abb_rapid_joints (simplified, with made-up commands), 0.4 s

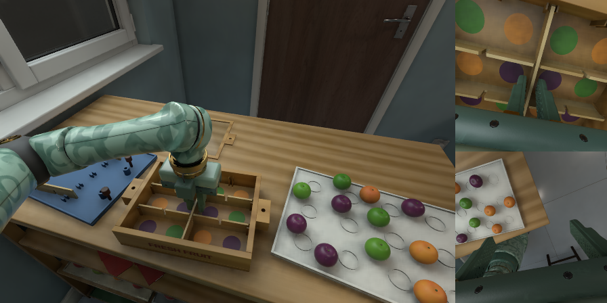R joints 136 52 -99 76 -131 143 148, 542 -384 302, 0 0 -100, 0 -100 0, 110. L joints 71 53 -60 125 122 -129 -54, 431 230 40, 0 0 -100, 25 -97 0, 16. Torso joints 215. Base. Head 26 41. Camera 198 37 456, 68 33 -66, 44 -90 0
T_ROB_R: MoveAbsJ [136.3,52.4,-99.5,76.2,-130.9,143.3,148.5], v10, fine, tool0;
T_ROB_R: g_MoveTo 110.0;
T_ROB_L: MoveAbsJ [70.7,53.0,-59.9,125.2,122.1,-129.1,-53.7], v10, fine, tool0;
T_ROB_L: g_MoveTo 15.9;
Set_torso [215.2];
Set_base [0.0,0.0,0.0];
Set_head [26.1,41.1];

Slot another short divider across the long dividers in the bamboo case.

T_ROB_L: MoveAbsJ [71.4,53.2,-60.0,125.4,122.9,-129.3,-53.4], v10, fine, tool0;
Set_base [0.1,0.1,0.0];
